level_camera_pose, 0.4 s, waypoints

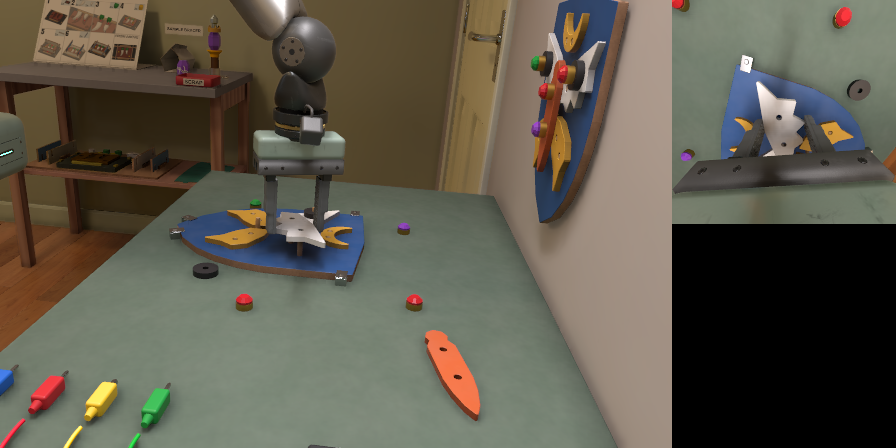R -38 279 725, -1 100 0, -96 -1 -28, 54. Camera 332, 2 36 93, 100 -6 0
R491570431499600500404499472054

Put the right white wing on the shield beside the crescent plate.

R491573431500600500404500472049
